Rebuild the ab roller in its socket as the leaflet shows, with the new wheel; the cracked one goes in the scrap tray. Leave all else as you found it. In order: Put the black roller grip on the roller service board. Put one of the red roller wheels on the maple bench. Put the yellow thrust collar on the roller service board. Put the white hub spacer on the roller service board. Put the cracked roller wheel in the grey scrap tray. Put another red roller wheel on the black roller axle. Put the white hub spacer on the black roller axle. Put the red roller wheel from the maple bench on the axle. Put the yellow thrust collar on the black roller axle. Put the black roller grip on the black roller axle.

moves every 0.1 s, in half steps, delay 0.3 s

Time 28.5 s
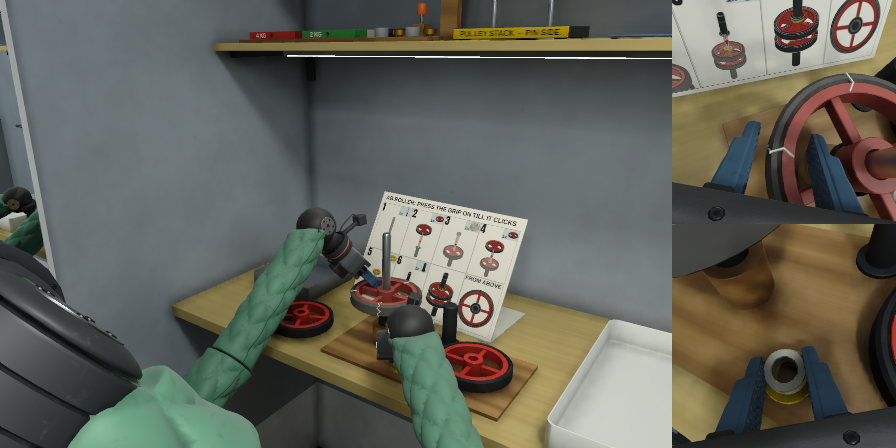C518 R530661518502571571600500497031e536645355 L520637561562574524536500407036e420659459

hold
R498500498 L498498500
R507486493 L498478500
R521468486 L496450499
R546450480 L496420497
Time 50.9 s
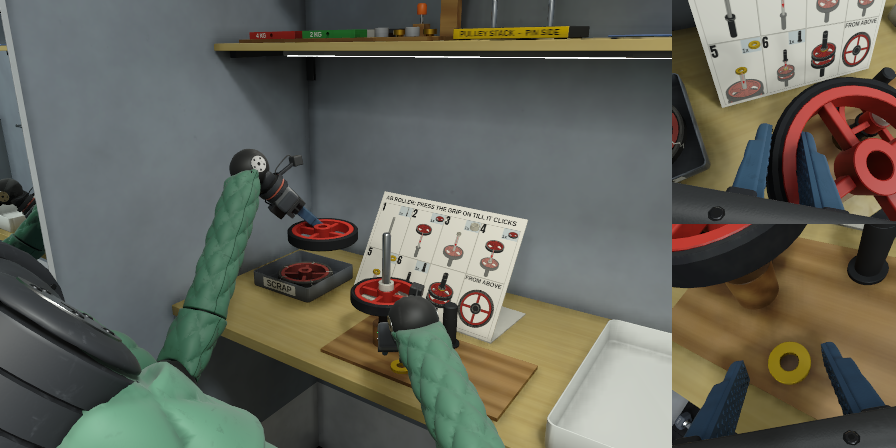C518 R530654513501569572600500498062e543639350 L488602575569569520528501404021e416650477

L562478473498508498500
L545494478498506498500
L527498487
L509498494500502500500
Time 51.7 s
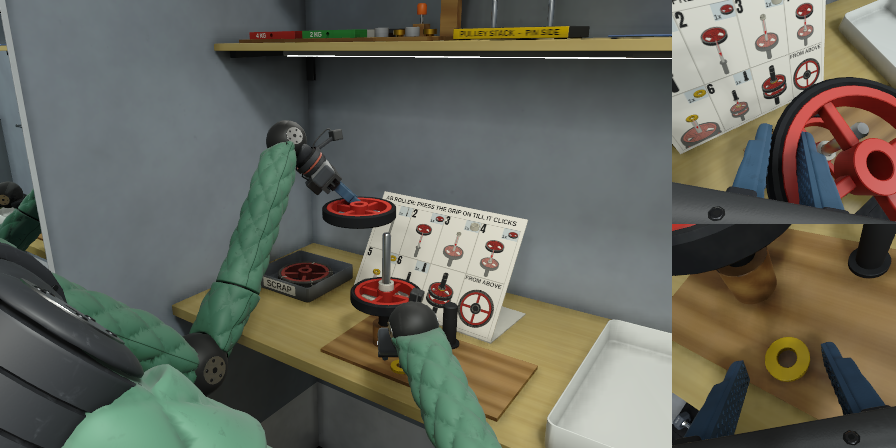C518 R530655513501569572600500498062e543640349 L510588565571569510514500401021e429640480

hold
R496502501 L494502501
hold
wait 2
R499508514 L518500491
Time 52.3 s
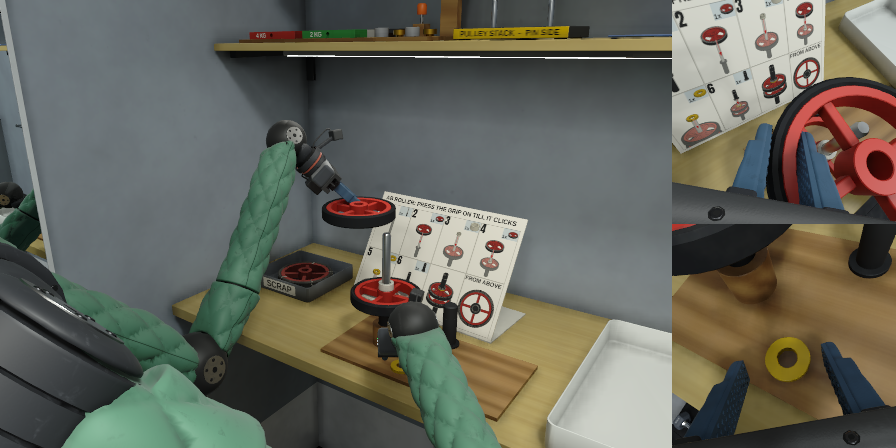C518 R530656513501569572600500498062e543640349 L509589566571570510514500401021e429640480

R501518529500502498500 L539500487
R499528528 L556502482
R499534516 L556506482498498500500
R499528508 L548512482
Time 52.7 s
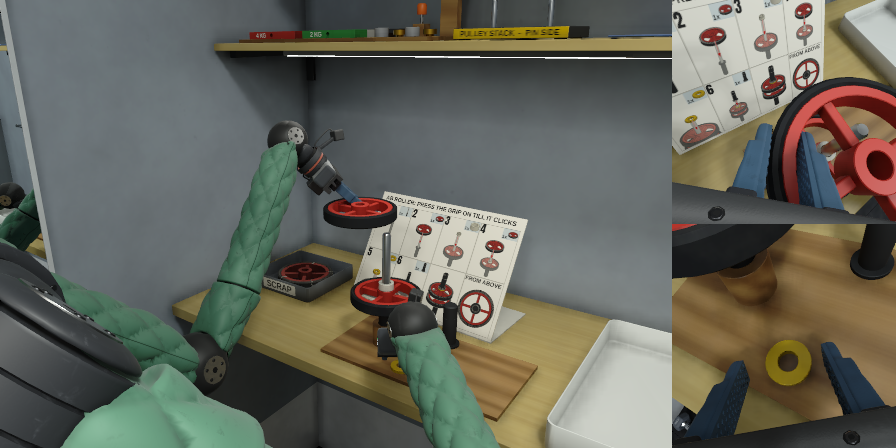C518 R530656514501569572600500498062e542640350 L510589565571569510514500401021e430640480

R498520502 L533518486
L516522493
R496506497 L505524497
R498500500 L498526500e489504504
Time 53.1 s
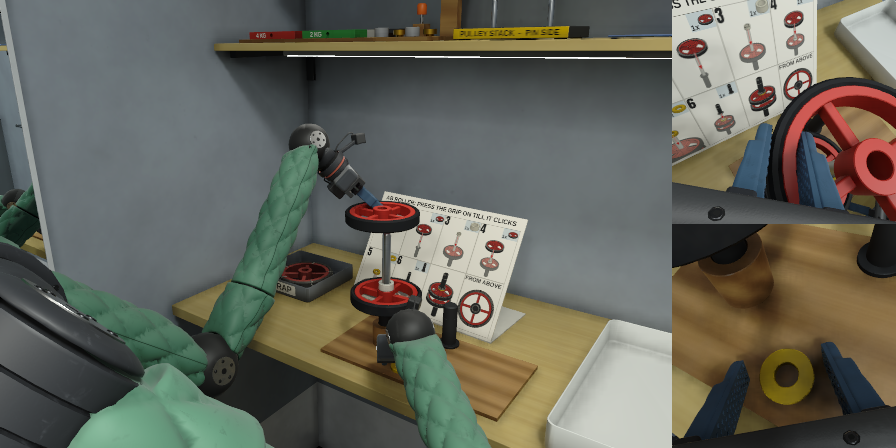C518 R530662519502569572600500498062e540642354 L522591562571570510515500401021e435638476

L498528500e489506502
L496530499
L496538497
L496556497
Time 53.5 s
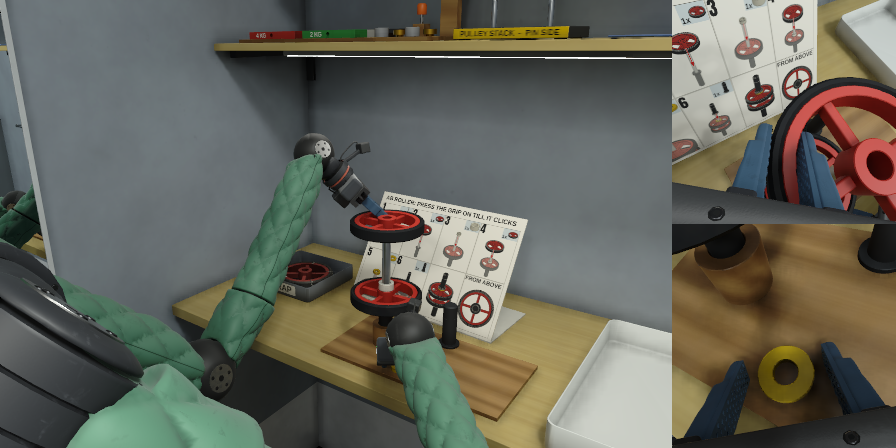C518 R530663518502569572600500498062e539642354 L524596561571570511515500401021e434640474

L498574500
L498580500
L496576499
L496558499e483516493
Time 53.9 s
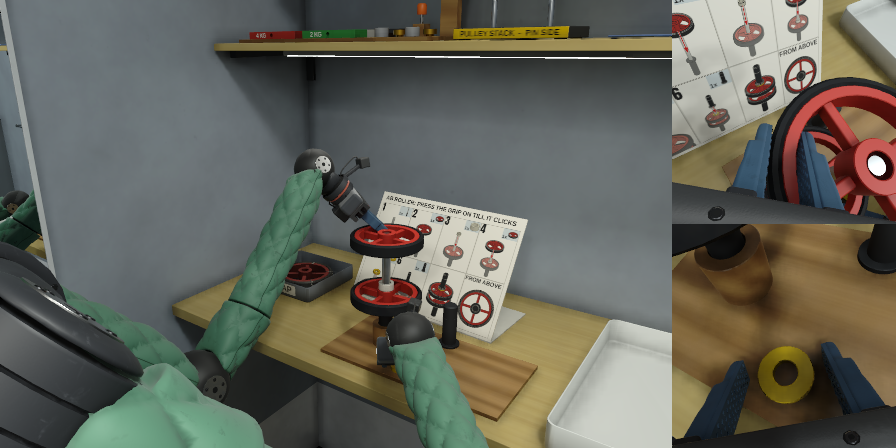C518 R530663519502569572600500498062e539642354 L524603561571570510515500401021e431644471

L496544499
L496530499
L496524497
L498512498
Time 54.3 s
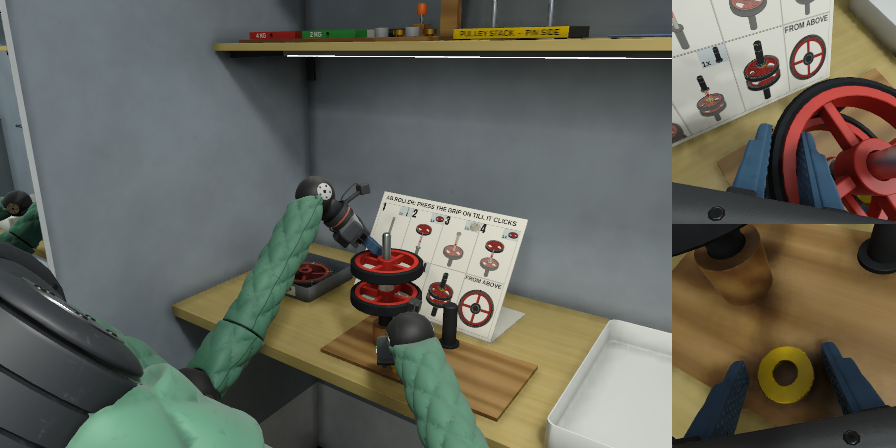C518 R530663519502569572600500498062e539642354 L524619561571570510515500401021e427650467

hold
hold
hold
R498500500500500500460 L496500499500500500519
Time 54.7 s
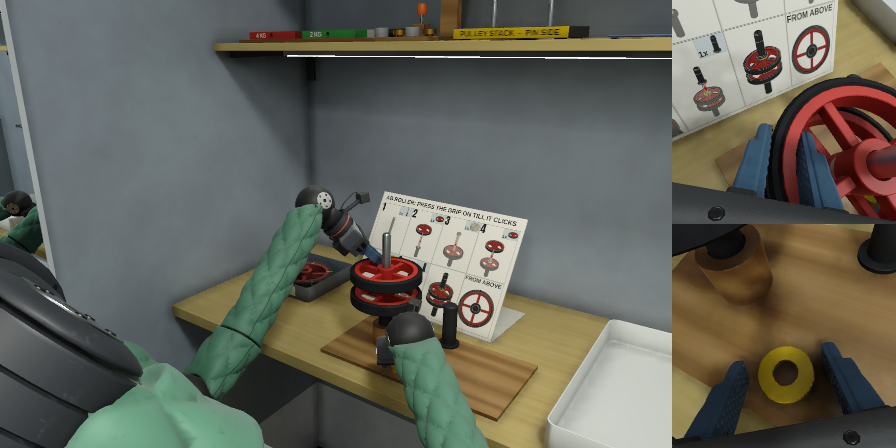C518 R530663519502569572600500498062e539642354 L524624561571570510515500401021e425652465

R498500500500500500460
R498500500500500500460
R496500499500500500460
R496502499500500500490
R498502500500500500490
R498488498500500500490 L498490500
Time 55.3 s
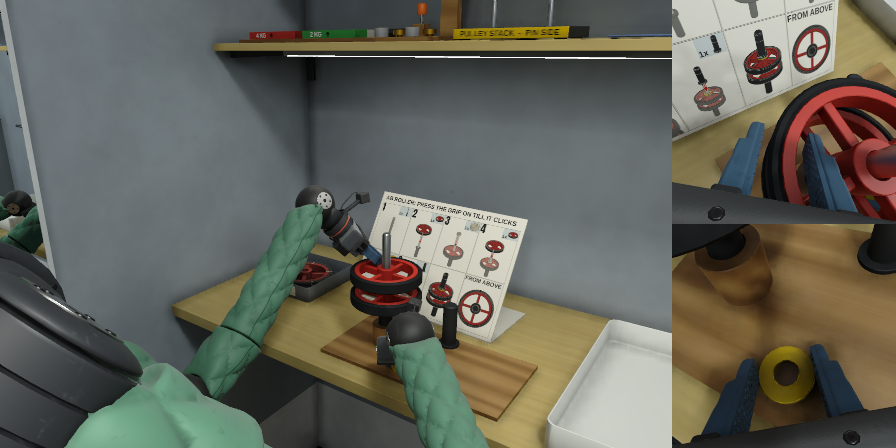C518 R530663519502569572600500498044e539642354 L524624561571570511515500401041e425652465

R497466495 L498470500
R490438490 L496452501
R483416483 L491444503500498500500
R478398476 L475444512500494500500
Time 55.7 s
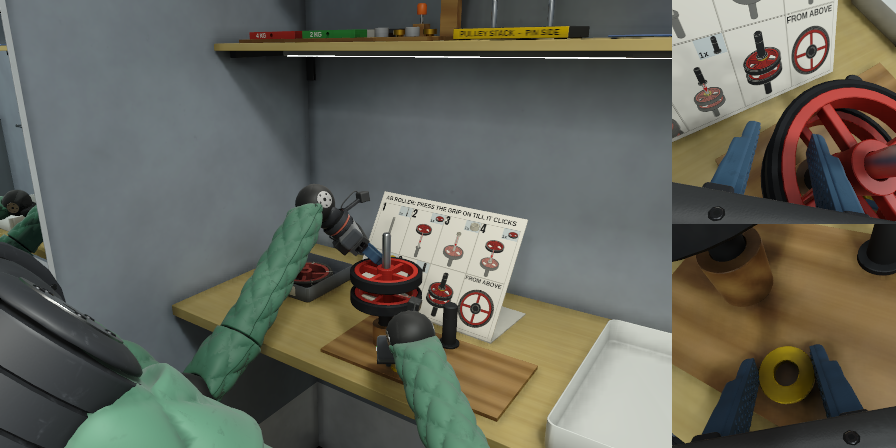C518 R530662518502569572600500497044e540642354 L524622561571570510515500401040e426652465

R480390474 L453444526500488502500
R484390479 L429452542500482502500e489482541
R488390486 L418458550500478502500e480486541
R493390495 L413466553500476502500e479488539
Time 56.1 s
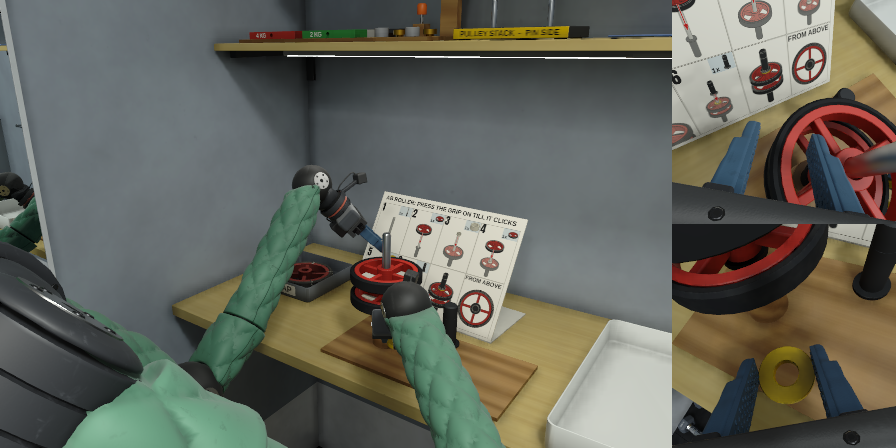C518 R527644515502569572600500497044e543638354 L521611563571570512518500402040e428648468

R498384502 L411468555500476502500e481488537
R498388512 L415472552500478502500e481488537
R500390524 L425476543500482502500e484488534
R499398540 L441482532500486502500e487486528
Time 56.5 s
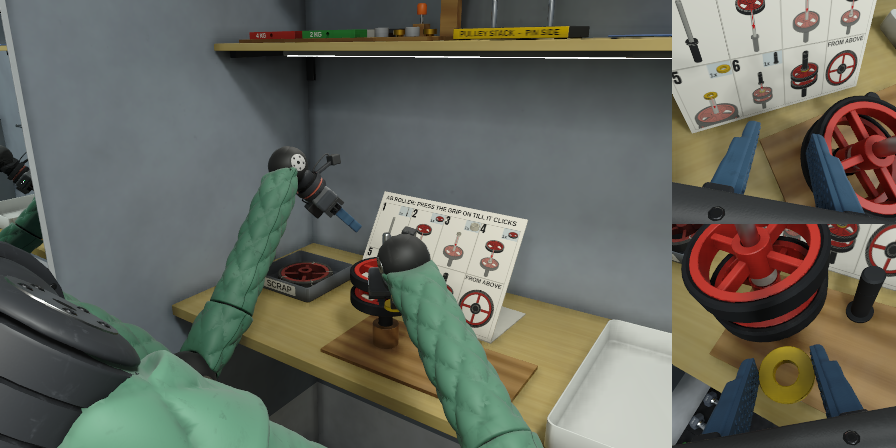C518 R526621512502569572600500497044e549630357 L505603573567571523533500405040e425647475

R493408560 L457488523500492502500e489488525
R483428572 L475494512
R472454574 L487498506500498500500
R470476564
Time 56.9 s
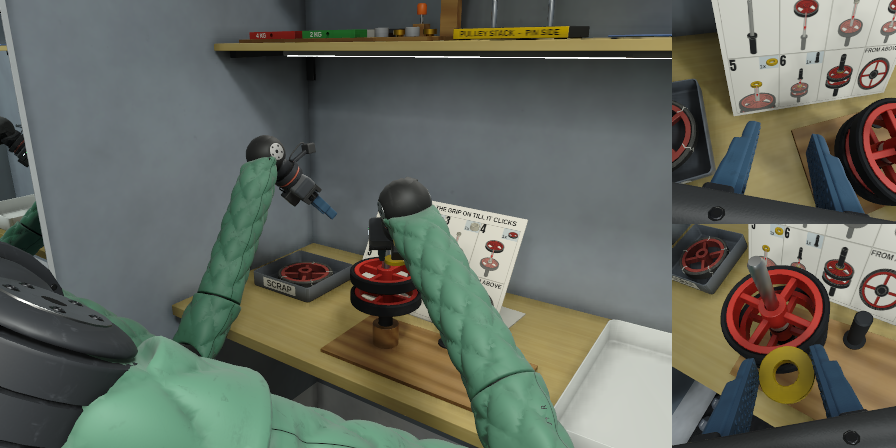C518 R526599519502569572600500498044e552620368 L492598582563572530544500410040e421646480

R475490546
R485494526
hold
hold
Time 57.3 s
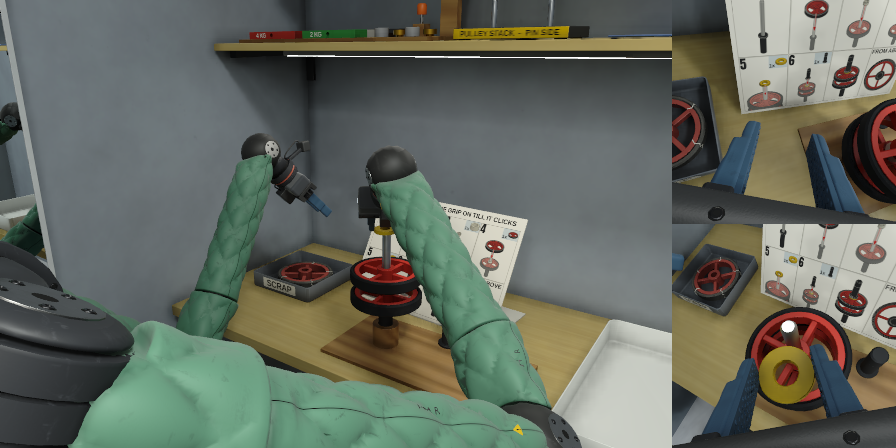C518 R521591533502570572600500498044e549612384 L489598584562572531545500411040e419645482

hold
hold
hold
L501500496
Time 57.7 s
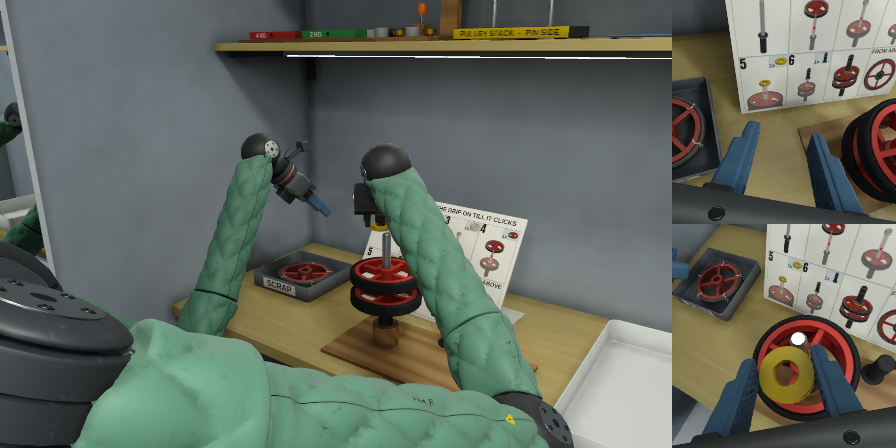C518 R520590536502569572600500498044e548611388 L489598583562572531545500411040e419645482

R501500496
hold
L501500496
R499500496
R500500500
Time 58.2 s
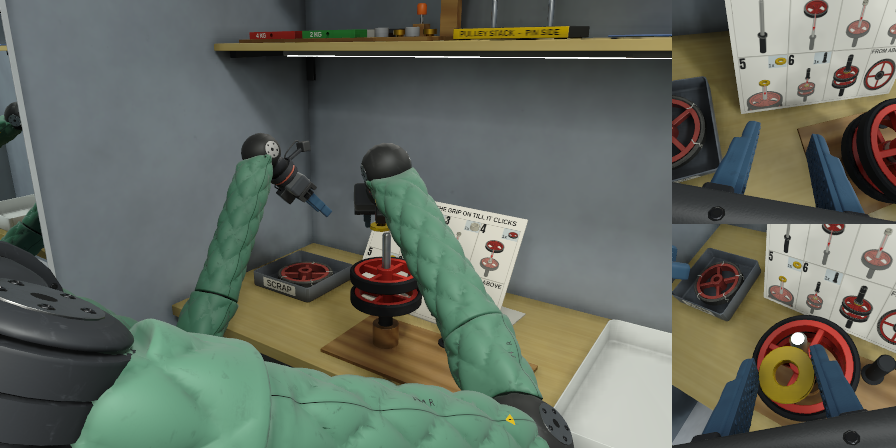C518 R520590536502569572600500498044e548611388 L489598583562572531545500411040e419645482

R507502518
R514504537
R516510548
R515516543
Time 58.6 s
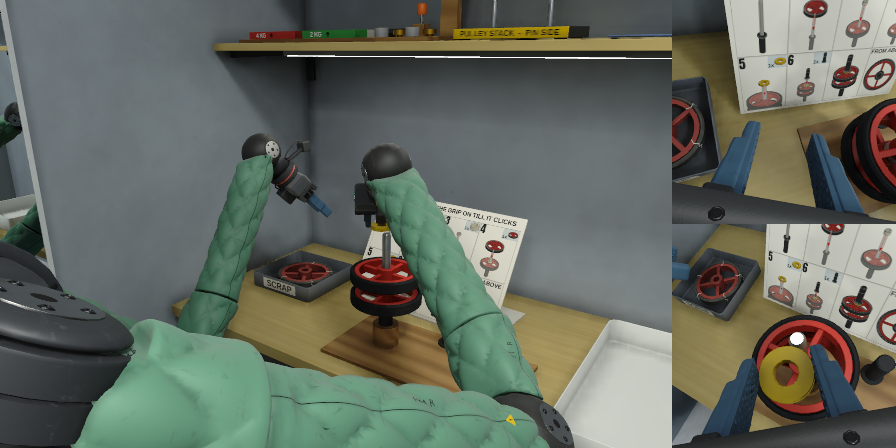C518 R520590536502569572600500498044e548611388 L490598583562572531545500411040e420645481

R509524526
R503526507
R499526496
R501526494
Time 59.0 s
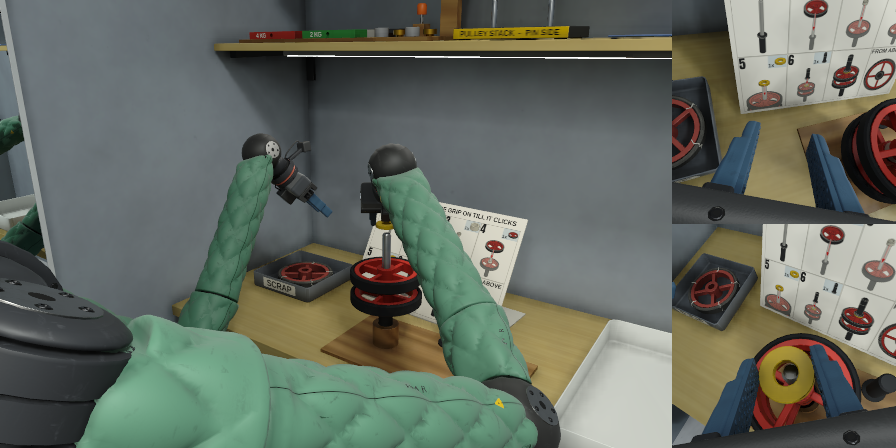C518 R524593545502570572600500498044e545609393 L490598583562572531545500411040e420645481

R500530498
R500536498
R498552498
R499566496
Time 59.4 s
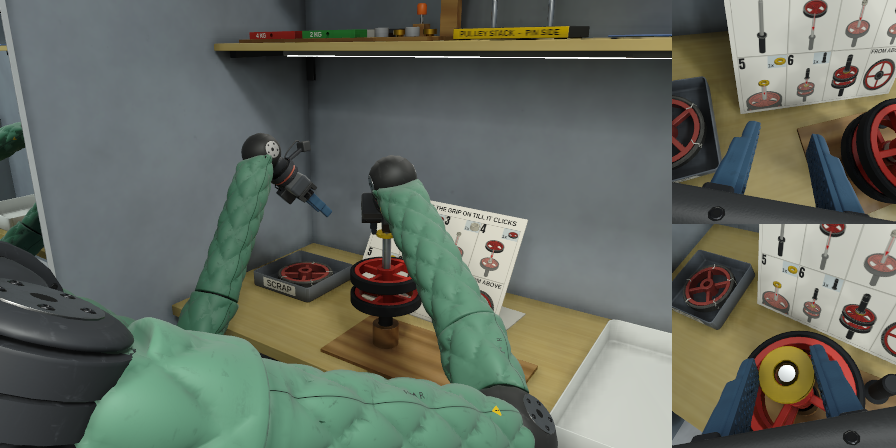C518 R524598546502569572600500497044e545611392 L490598583562572531545500411040e420645481

R498562498
R501550496
R501534496
R501526496
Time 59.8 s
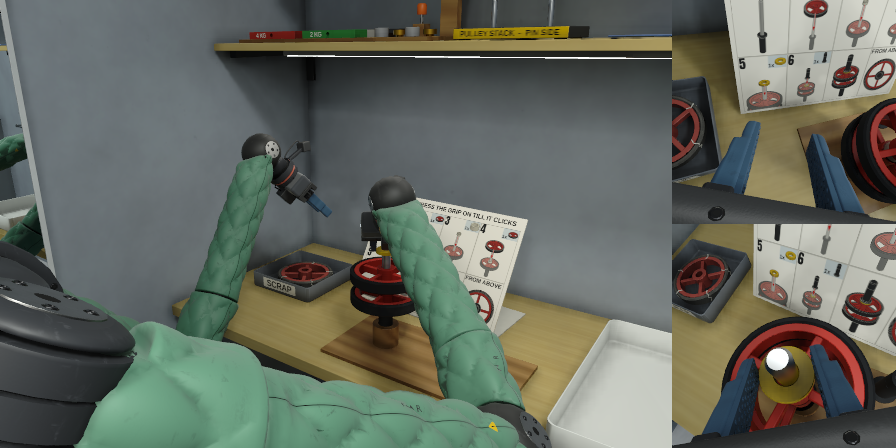C518 R524609546502569572600500498044e543616390 L490598583562572531545500411040e420645481

hold
hold
hold
R500502498500500500518
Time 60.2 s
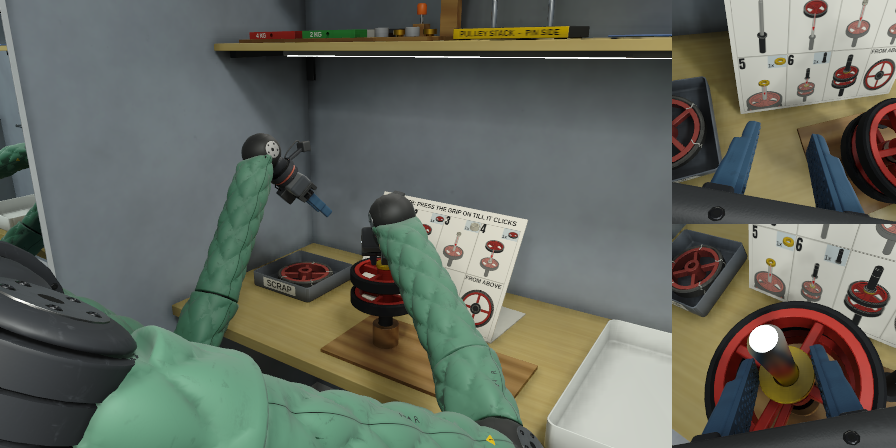C518 R524616546502569572600500498044e542619388 L490598583562572531545500411040e420645481

hold
hold
hold
R502490486
R508476467500498500500
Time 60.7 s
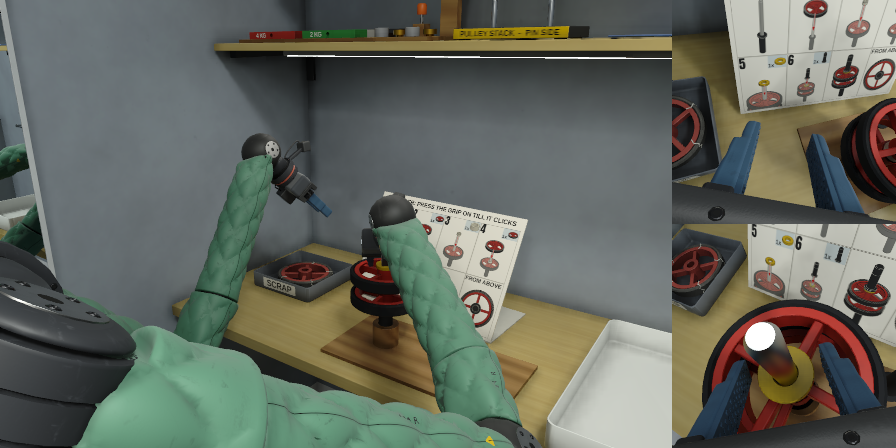C518 R524617546502570572600500498062e542620388 L490598583562572531545500411040e420645481

R529456454500496500500
R556442451500494500500 L501498496
R580446460500492500488
R599464469498492500500e530468479
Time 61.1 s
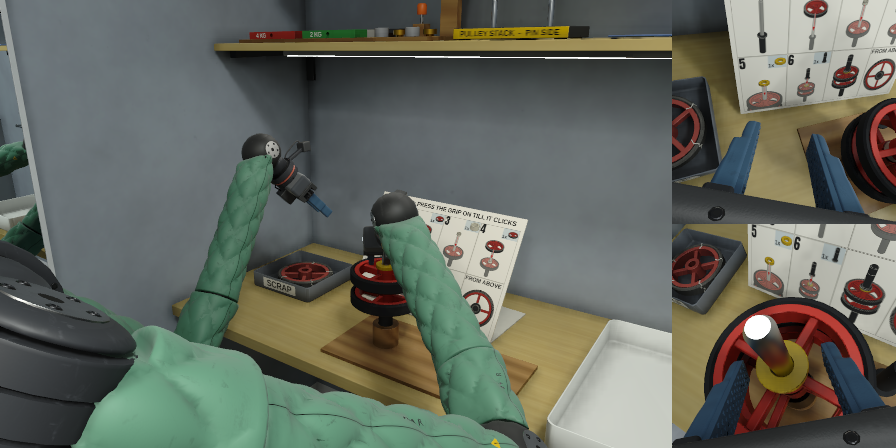C518 R525614542501570572600500498062e543619386 L490598583562572531545500410040e420645481

R605498480498490502500
R598536487498490502500
R583568493500492500500
R560590495500492500500
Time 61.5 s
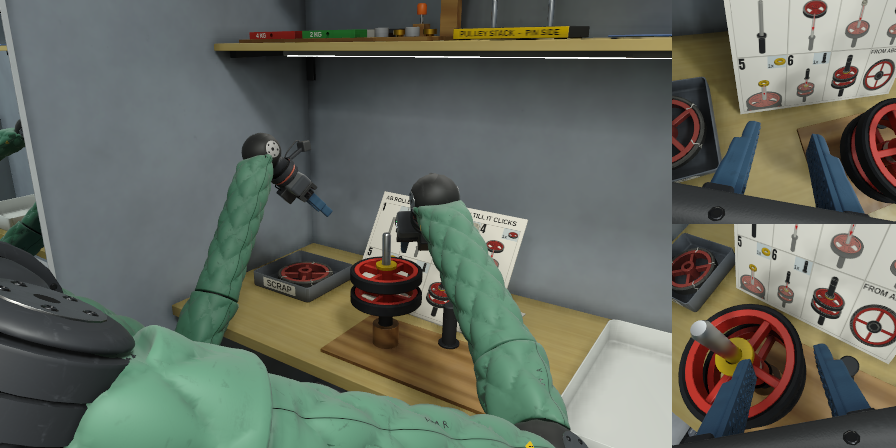C518 R542604535498570571600500504050e551613379 L490597583562572531545500411040e420645482

R540600495500492500500
R525596496500494498500
R511580498500496498500
R502558498
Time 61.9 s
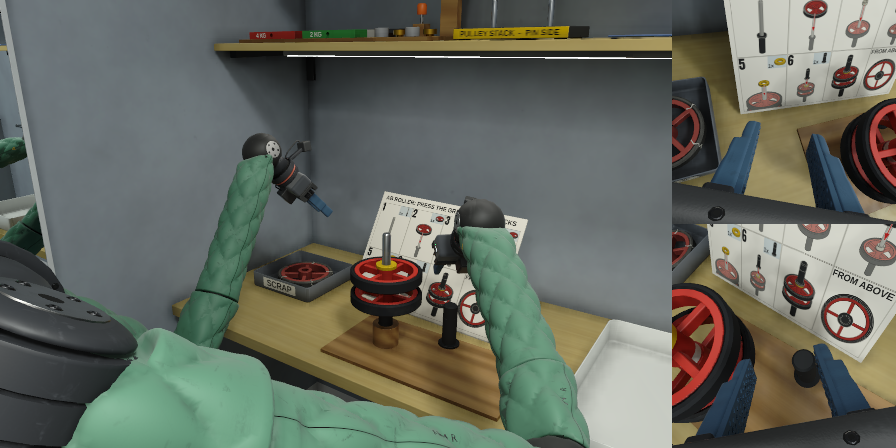C518 R558619534492571570599501510050e553615374 L490598583562572531545500411040e420645481

R500534498500498500500
R498514498
hold
hold
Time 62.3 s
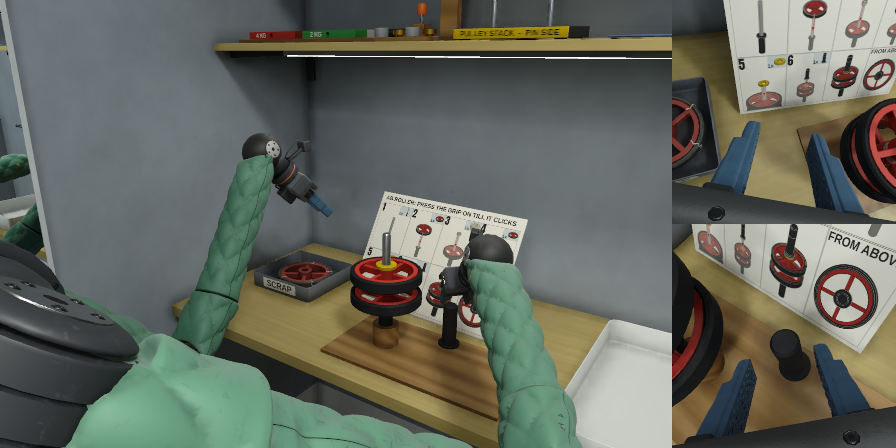C518 R561634533491571570599500513050e551620371 L490598583562572531545500411040e420645481

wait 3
R498498500
hold
hold
R498500500
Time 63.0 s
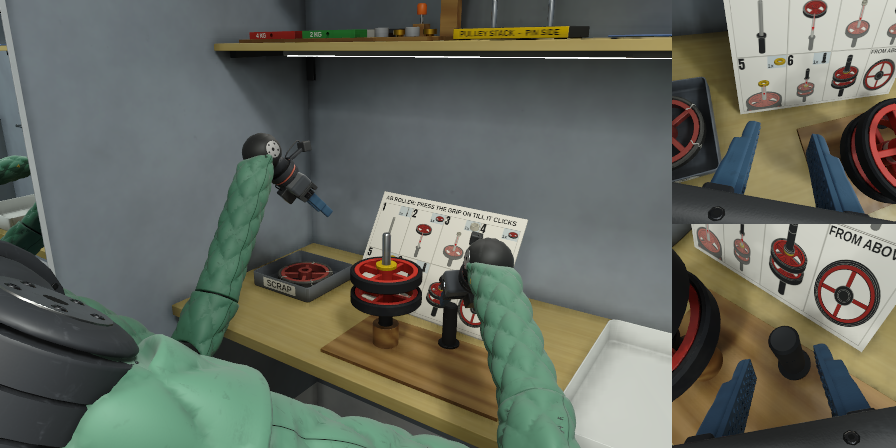C518 R561635533490571570599500514050e550621371 L490598583562572531545500411040e420645481

hold
R498502502
R496514511
R493526525
R492538535
R493544539
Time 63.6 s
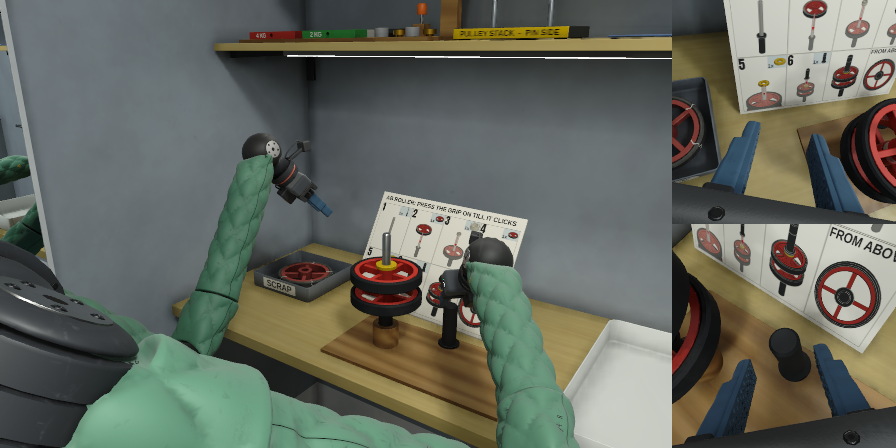C518 R561635534490571570599500514050e550620371 L490598583562572531545500411040e420645481

R495542530
R495536517
R497530506
R498522500
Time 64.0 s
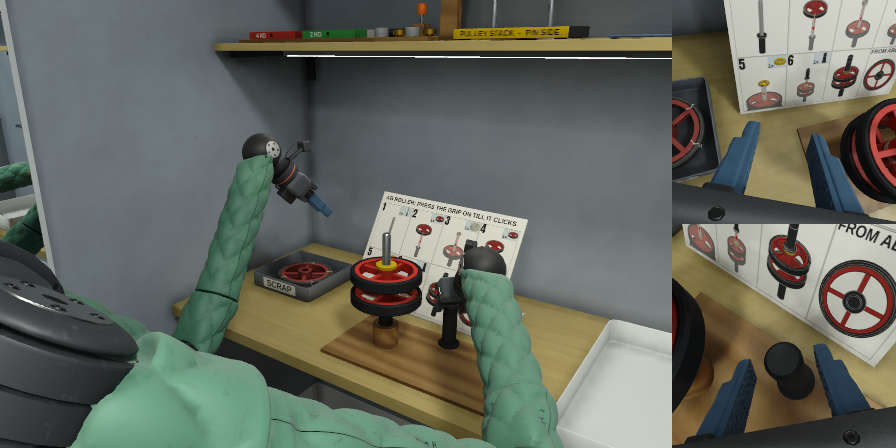C518 R560643541490571570599500514050e547621377 L490598583562572531545500411040e420645481

R498510498
hold
R498500498
hold
